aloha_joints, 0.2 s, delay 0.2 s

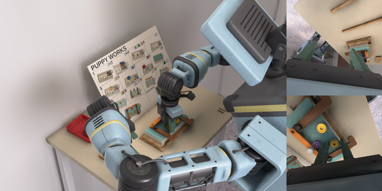R joints 121 -6 -91 82 90 -89 -161, 446 114 65, 0 -1 -100, -93 37 0, 33. L joints 139 65 -109 100 -54 91 -99, 436 321 127, -34 -37 -87, 75 -66 -1, 90. Torso joints 352. Base. Camera -161 980 1068, 50 -59 -63, -77 -64 -1
[2.421, 1.139, -1.897, 1.748, -0.934, 1.591, -1.721, 0.82, 2.103, -0.097, -1.592, 1.424, 1.569, -1.554, -2.807, 0.30, 0.352, 0.000, 0.000, 0.000]

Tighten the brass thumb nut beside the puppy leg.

[2.421, 1.139, -1.897, 1.748, -0.934, 1.591, -1.721, 0.82, 2.103, -0.096, -1.591, 1.427, 1.569, -1.554, -2.795, 0.10, 0.352, 0.000, 0.000, 0.000]
